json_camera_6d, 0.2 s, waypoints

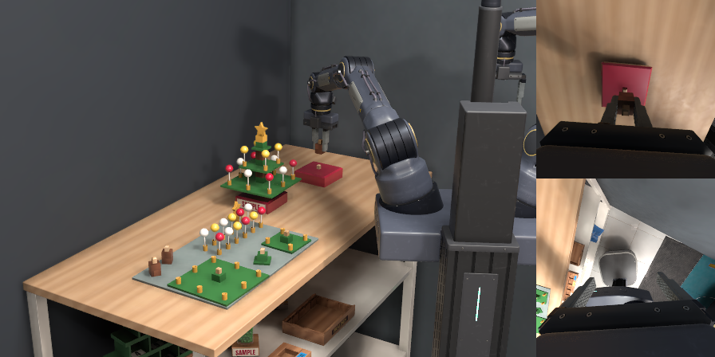R 662 -221 2298, 0 94 35, 100 3 -7, 110. L 176 -108 2691, 0 94 35, 82 20 -53, 25. Base. Camera 962, 0 -94 -35
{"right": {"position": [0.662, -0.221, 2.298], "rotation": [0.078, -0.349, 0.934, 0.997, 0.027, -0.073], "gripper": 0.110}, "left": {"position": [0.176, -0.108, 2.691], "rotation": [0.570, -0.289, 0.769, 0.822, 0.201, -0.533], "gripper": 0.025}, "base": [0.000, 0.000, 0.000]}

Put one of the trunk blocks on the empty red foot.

{"right": {"position": [0.662, -0.221, 2.299], "rotation": [0.078, -0.350, 0.934, 0.997, 0.028, -0.073], "gripper": 0.110}, "left": {"position": [0.176, -0.108, 2.691], "rotation": [0.568, -0.290, 0.770, 0.823, 0.201, -0.531], "gripper": 0.000}, "base": [0.000, 0.000, -0.001]}
